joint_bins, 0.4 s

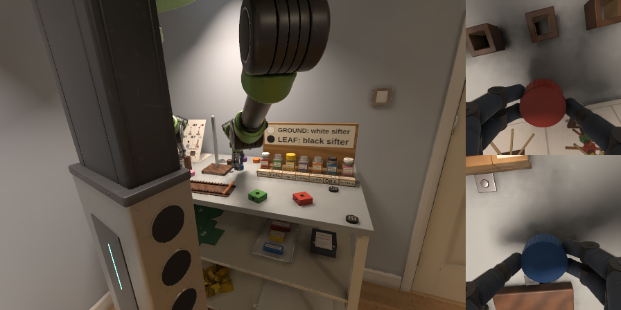R joints -48 47 43 -25 -56 -140, 581 277 56, 0 0 -100, -96 -27 0, 40, tips 0 -29 146, 12 28 147, -12 28 147. L joints 45 40 55 -29 -66 -133, 521 731 57, 0 0 -100, 4 100 0, 40, tips 0 29 145, 12 -28 147, -12 -27 147. Torso joints 629. Base. Camera -277 -403 478, 73 61 -31, 63 -78 -6

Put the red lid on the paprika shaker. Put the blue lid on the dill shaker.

131 116 155 131 113 123 51 128 128 128 128 128 128 128 128 128 123 123 147 133 115 120 50 128 128 128 128 128 128 128 128 128 128 128 128 128
